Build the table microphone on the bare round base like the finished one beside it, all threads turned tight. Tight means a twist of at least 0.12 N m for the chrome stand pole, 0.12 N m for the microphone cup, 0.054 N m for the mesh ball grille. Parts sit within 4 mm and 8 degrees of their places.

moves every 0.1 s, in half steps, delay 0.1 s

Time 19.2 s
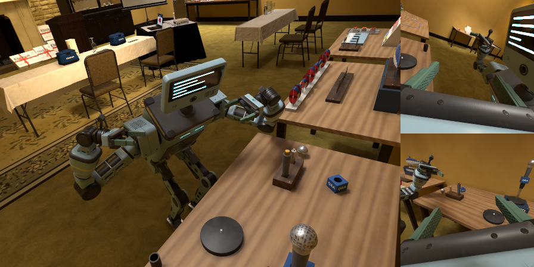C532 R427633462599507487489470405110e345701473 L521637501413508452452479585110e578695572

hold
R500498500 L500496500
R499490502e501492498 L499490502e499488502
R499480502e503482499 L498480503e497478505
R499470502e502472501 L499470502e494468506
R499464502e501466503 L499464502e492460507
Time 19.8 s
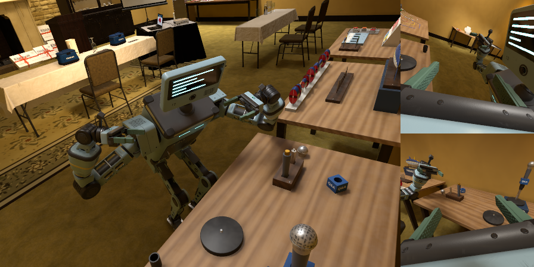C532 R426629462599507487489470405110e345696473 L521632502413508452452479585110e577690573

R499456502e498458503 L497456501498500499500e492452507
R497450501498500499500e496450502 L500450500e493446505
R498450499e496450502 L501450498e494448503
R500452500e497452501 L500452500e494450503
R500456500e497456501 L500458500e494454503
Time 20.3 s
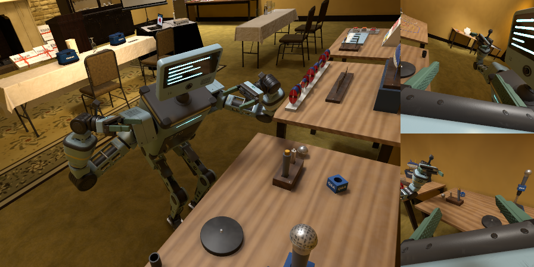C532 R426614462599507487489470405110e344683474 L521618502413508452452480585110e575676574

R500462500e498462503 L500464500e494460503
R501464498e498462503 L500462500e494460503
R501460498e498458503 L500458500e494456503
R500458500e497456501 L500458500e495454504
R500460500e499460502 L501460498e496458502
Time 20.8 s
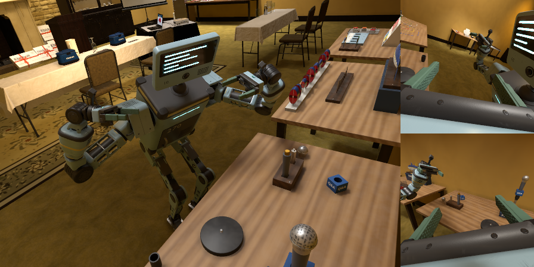C532 R426603462599507487489470405110e344672474 L521606502413508452452480585110e574664575

R500462500e499462502 L501462498e496460502
R500464500e499462502 L500464500e496462502
R500464500e499464502 L500464500e496462502
R500460500e499460502 L500460500e496458502
R500456500e499456502 L500458500e496456502
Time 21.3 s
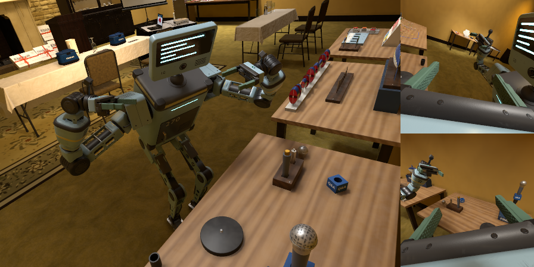C532 R426593462599507487489470405110e343661475 L521597502413508452452480585110e573653576

R500456500e500456500 L500458500e496456502
R500458500e500460500 L500458500e496456502
R500462500e499462502 L500460500e496458502
R500462500e499462502 L500460500e496458502
R500460500e499460502 L500460500e496458502
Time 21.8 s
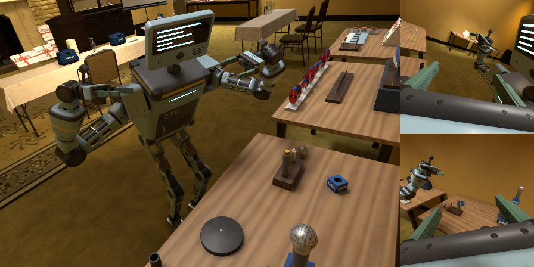C532 R426582462599507487489470405110e343649475 L521585502413508452452480585110e571641577

R500460500e499460502 L500462500e495458504
R500460500e501460503 L500460500e495456504
R500460500e502460501 L501460498e493454505
R501464498e502464504 L501464498e492458507
R501472498e504472505 L501474498e492464509
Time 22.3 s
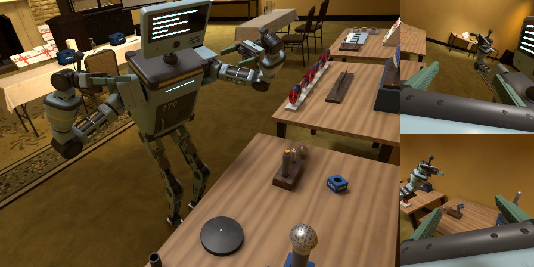C532 R426571462599507487490470405110e343638475 L521574502413508452452480585110e570629578

R501484498e504482505 L503484499e495476509
R502494497502500501500e502492501 L504494498502500501500e497490505
L502500497
R500498500
hold
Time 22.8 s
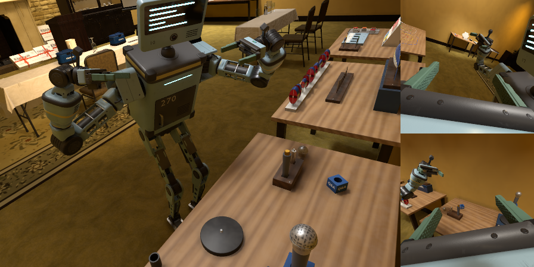C532 R427569462599507487490471405110e344636476 L521573501412508452452479585110e569626579

hold
L499498502
B501499500
B504496499
B509491498
B514486497
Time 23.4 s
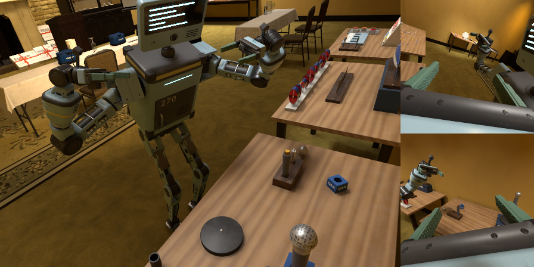C532 R426569461599507487489470405110e343636474 L521573500412508452452479585110e569626576

B519481496
B523477495
B527473495
B529470494
B532468493
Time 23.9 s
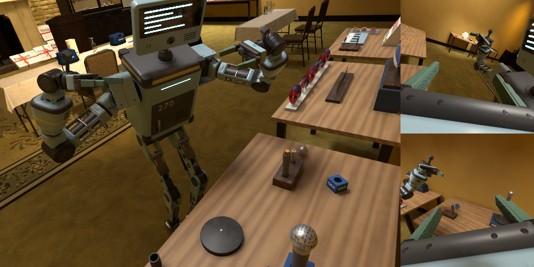C532 R422569444599507485488470405110e339636457 L518573481412508454453479586110e566626555

B534466493
B535464493
B536463492
B536463492
B536464493
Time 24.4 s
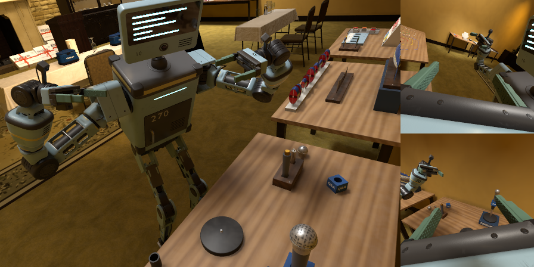C532 R415569416598507482485470406110e332636432 L511573451410508456456479587110e562626524

B535466493
B533467493
B530469493
B527472494
B524476495
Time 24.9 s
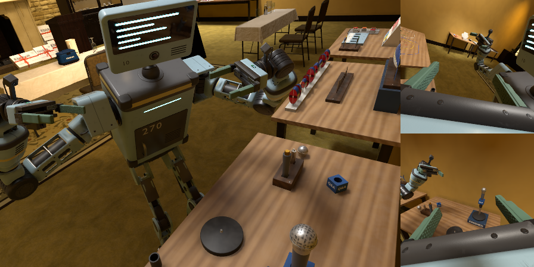C532 R407569391598507480483471406110e325636410 L505573423409508459458479588110e558626496

B520480496
B516484497
B511489498
B506493498
hold
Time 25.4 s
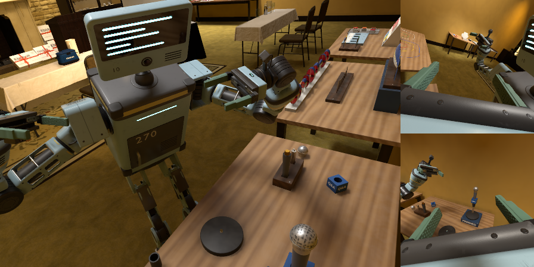C532 R403569378597507478481471406110e322636400 L501573409409508460459479589110e555626483

hold
hold
hold
hold
hold
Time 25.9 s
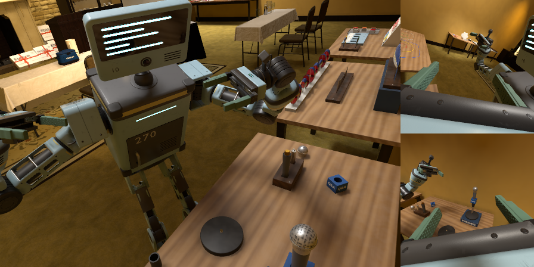C532 R403569379597507478481470406110e322636400 L501573410409508460459479589110e555626483

hold
L521518516502498497460
L543540534505494491460
L564560550511486481460
L575574559517478470460
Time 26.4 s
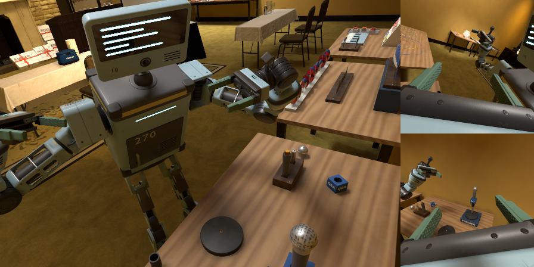C532 R403569379597507478481470406110e322636400 L509581416412516456453479586079e560628493

L582580563522474466470
L583582564525472464500
L584586562530472464500
L586586563531472465500
L585586565532472468500
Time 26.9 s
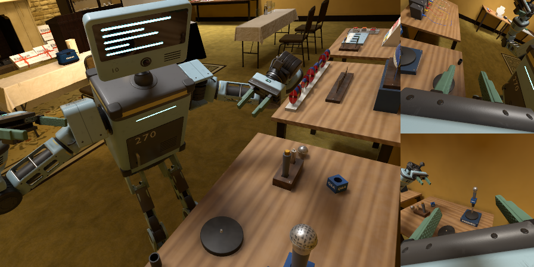C532 R403569379597507478481470406110e322636400 L530601432434551444428480567049e567624522

L586586567534472469500
L586588567536472470500
L584588566536470472500
L583588568537470475500
L582588570539470476500
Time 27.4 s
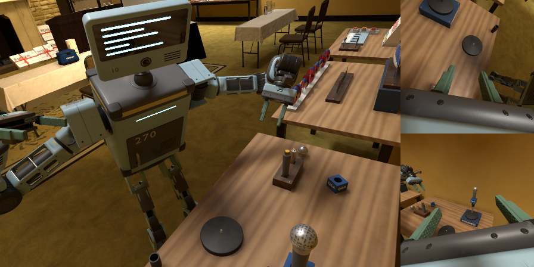C532 R403569379597507478481470406110e322636400 L556628452471584455407486535049e565619544

L581590569540472479500
L579590568540472482500
L575592566542470483500
L572596564541470484500
L563598559535476488500
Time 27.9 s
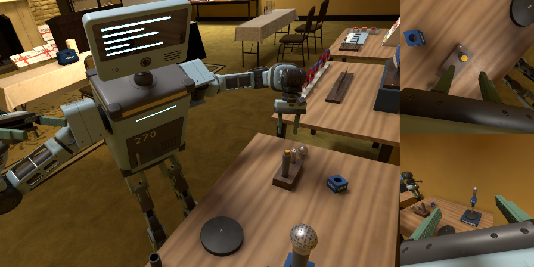C532 R403569379597507478481470406110e322636400 L578653471495599486400496504049e563619551

L552596550527482493500
L533580530516488496500
L517558514
L506530506
L502508501501500498500
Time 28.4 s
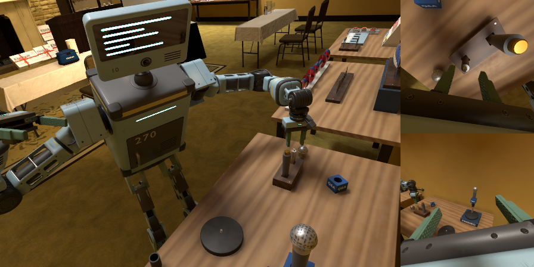C532 R403569379597507478481470406110e322636400 L586672479500600500400500494049e562621553

hold
hold
L500522504
L500544509
L500554509
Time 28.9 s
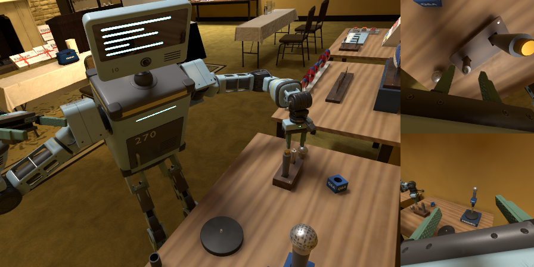C532 R403569379597507478481470406110e322636400 L586677480500600500400500494049e562622553

L501552505
L501546503
L500536500500500500460
L500522500500500500460
L500506500499500502460
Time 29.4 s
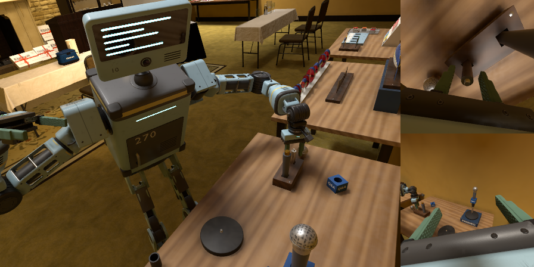C532 R403569379597507478481470406110e322636400 L586688481500600500400500495032e562624553

L500500500500500500468
hold
hold
L498494499
L498470499
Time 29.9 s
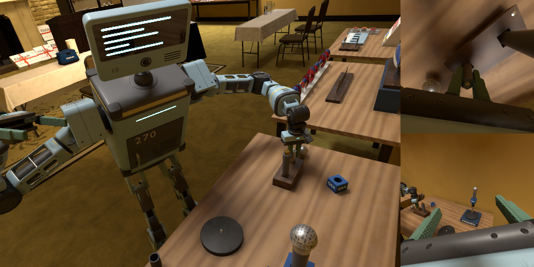C532 R403569379597507478481470406110e322636400 L586688481500600500400500495020e562624553

L498442499
L490420497499496502500
L474412490499490502500
L442418476499474502500e506486490
L412434464502456501500e509498475
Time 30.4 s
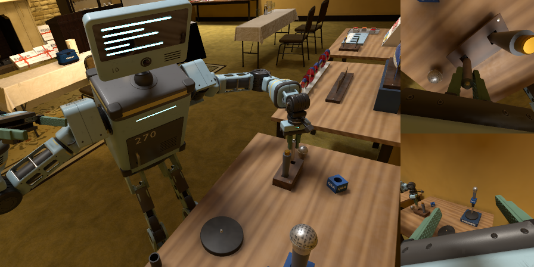C532 R403569379597507478481470406110e322636400 L582670479500600500401500488020e562620553

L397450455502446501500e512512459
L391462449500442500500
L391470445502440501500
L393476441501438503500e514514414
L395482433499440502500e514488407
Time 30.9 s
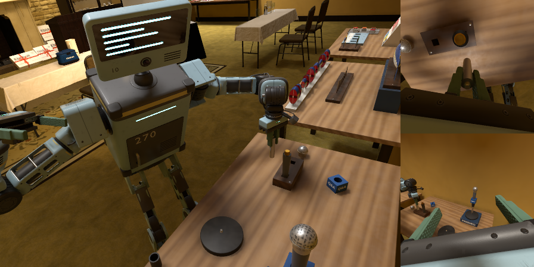C532 R403569379597507478481470406110e322636400 L553658465500600500420500440020e566625536

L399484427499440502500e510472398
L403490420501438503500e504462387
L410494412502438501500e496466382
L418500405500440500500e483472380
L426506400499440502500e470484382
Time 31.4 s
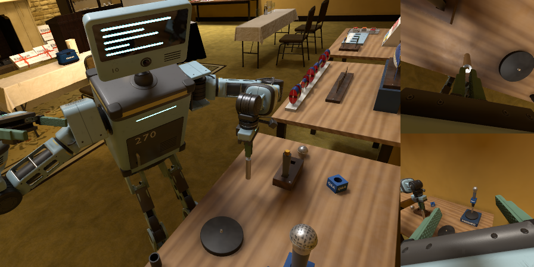C532 R403569379597507478481470406110e322636400 L525655441500600500471501404000e565616504

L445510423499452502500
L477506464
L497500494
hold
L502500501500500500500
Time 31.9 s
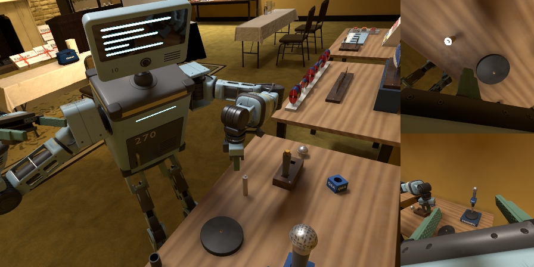C532 R403569379597507478481470406110e322636400 L517656431500600500491500400000e561616492

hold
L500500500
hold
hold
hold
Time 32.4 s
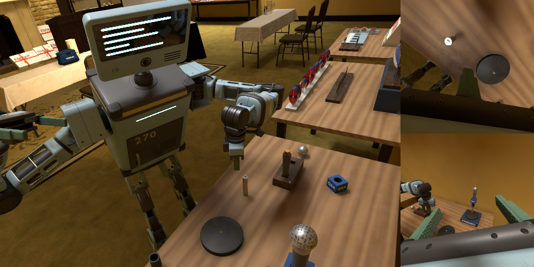C532 R403569379597507478481470406110e322636400 L518656431500600500492500400000e562616492

hold
hold
L515512522500494500500
L532526548500488500540
L544548564500480500540
L543566566500476500540
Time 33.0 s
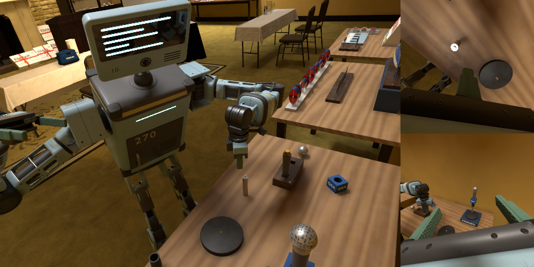C532 R403569379597507478481470406110e322636400 L523662440500600500500500400013e565619504

L529566546500480500536
L513552521500488500500
L503530506
hold
hold
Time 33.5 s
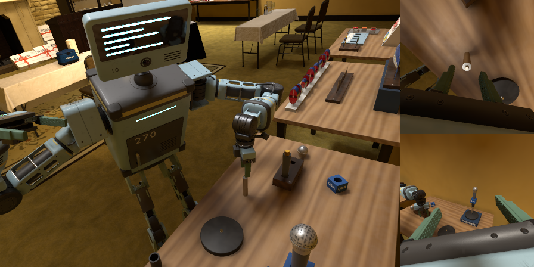C532 R403569379597507478481470406110e322636400 L527673446500600500510500401049e566624513

hold
L498522499
L498546499
L498554499
L500552500
L500546500e497512501
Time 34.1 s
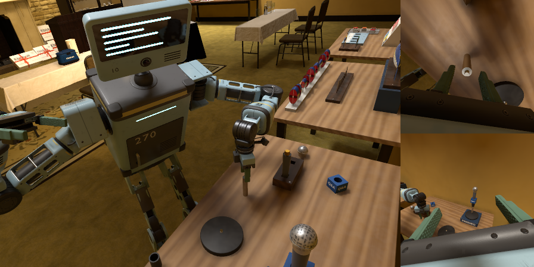C532 R403569379597507478481470406110e322636400 L527682446500600500510500401049e565629513

L500536500500500500460
L500520500500500500460
L500508500500500500460
L500500500500500500472
hold
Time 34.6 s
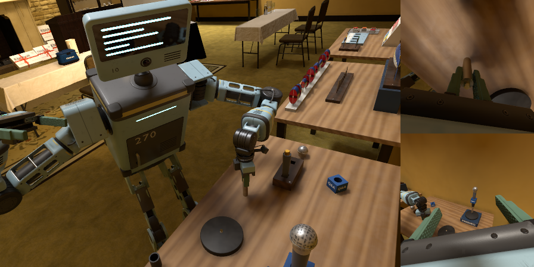C532 R403569379597507478481470406110e322636400 L527689446500600500510500401020e565630513

hold
L500494500
L497472494500498500500
L489446482500496500500
L471432454500488500500
L454434423500482500500
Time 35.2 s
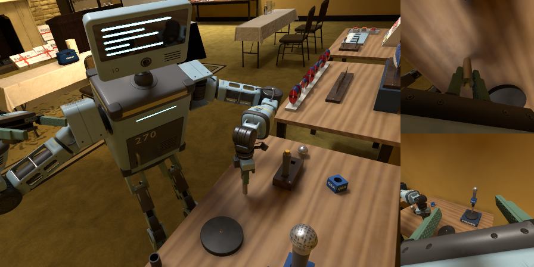C532 R403569379597507478481470406110e322636400 L525681443500600500513500401020e564627507

L446444405500478500500
L442456400500478500500
L438466398500478500500e449480391
L437474397498478499500
L439486396498478499500
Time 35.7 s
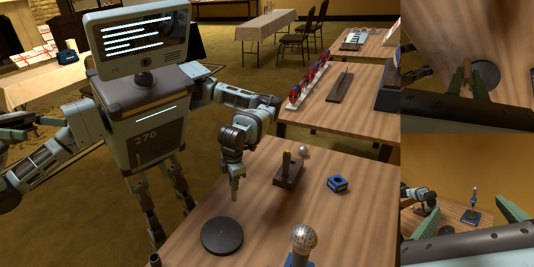C532 R403569379597507478481470406110e322636400 L510668417500600501533501406020e552623476

L444500404500480500500
L461518432500488500500
L477528459497494501500
L491522483
hold
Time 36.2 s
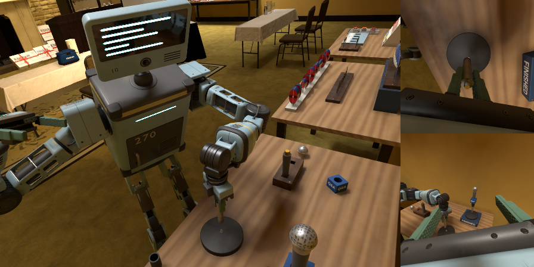C532 R403569379597507478481470406110e322636400 L498671398500600500545500411020e539624463

hold
hold
L501518498
L502534497
L501536498
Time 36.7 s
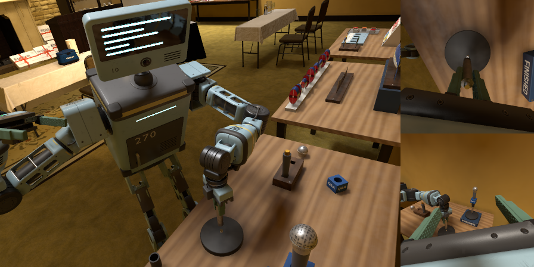C532 R403569379597507478481470406110e322636400 L499674398500600500545500411020e539626463

L500528500
L500524500
L500518500
L500510500
hold
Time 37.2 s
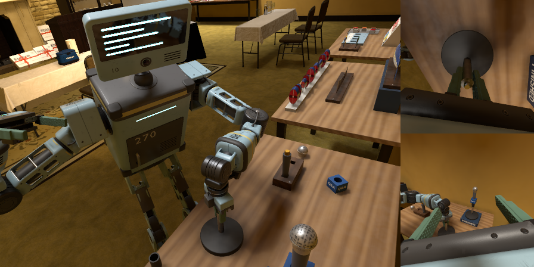C532 R403569379597507478481470406110e322636400 L499681397500600500545500411020e538628463

hold
L500506500500548500500
L500506500500596500500
L500504500498614499500
L500504500498616499500
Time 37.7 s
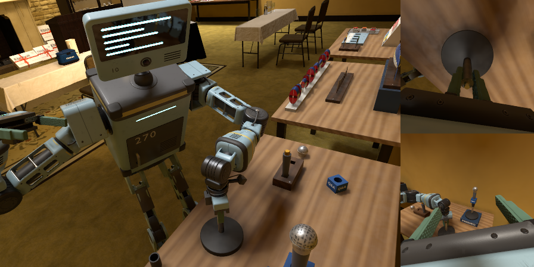C532 R403569379597507478481470406110e322636400 L499681397500600500489500401020e539627463

L500504500498614499500
L498504499498614499500
L498504499498616499500
L498504499497616501500
L500504500497616501500
